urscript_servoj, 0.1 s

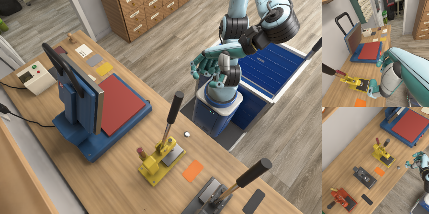R joints -43 -32 0 121 -48 84 157, 586 56 1163, 74 15 -65, -1 -97 -23, 29, tips 19 23 129, 20 87 129, 7 52 88, -12 47 79, -25 46 71. Camera 917 247 1691, -29 -38 -88, -71 70 -7
servoj([-0.7472, -0.5507, -0.0053, 2.1073, -0.8418, 1.4687, 2.7425])
rq_move(191)
set_thumb([0.019, 0.023, 0.129])
set_index([0.020, 0.087, 0.129])
set_middle([0.007, 0.052, 0.088])
set_ring([-0.012, 0.047, 0.079])
set_little([-0.025, 0.046, 0.071])

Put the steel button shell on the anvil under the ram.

servoj([-0.7480, -0.5959, 0.0514, 2.2317, -0.8755, 1.3669, 2.7705])
rq_move(199)
set_thumb([0.020, 0.026, 0.128])
set_index([0.020, 0.085, 0.130])
set_middle([0.007, 0.052, 0.089])
set_little([-0.025, 0.046, 0.070])
